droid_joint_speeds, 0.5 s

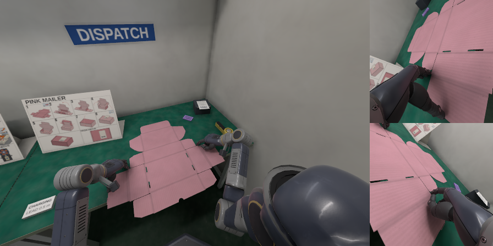R joints 21 17 20 98 36 -93 -59, 466 -337 798, 14 7 -99, 89 44 15, 0, tips 33 78 95, 29 110 121, 5 40 64, -10 38 59, -22 37 54. L joints 20 21 -29 105 20 -90 -28, 484 139 817, 5 16 -99, -76 65 7, 96, tips 15 12 123, 22 -106 124, 5 -106 125, -13 -107 122, -28 -104 102. Torso joints 518. Base. Camera 109 -35 1388, 69 -31 -65, -41 -91 0

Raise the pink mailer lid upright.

[-0.01, -0.20, 0.05, 0.35, 0.27, -0.13, 0.04, 1.00, 0.000, 0.000, 0.000, -0.001, 0.012, -0.004, 0.000, 0.000, 0.000, 0.000, 0.000, 0.000, 0.000, 0.000, 0.000, 0.04, 0.31, 0.13, -0.16, 0.40, -0.16, -0.20, 0.00, 0.000, 0.000, 0.000, -0.002, 0.000, -0.001, -0.004, -0.009, -0.002, 0.000, 0.000, 0.000, 0.000, 0.000, 0.000, 0.000, 0.000, 0.000, 0.000]
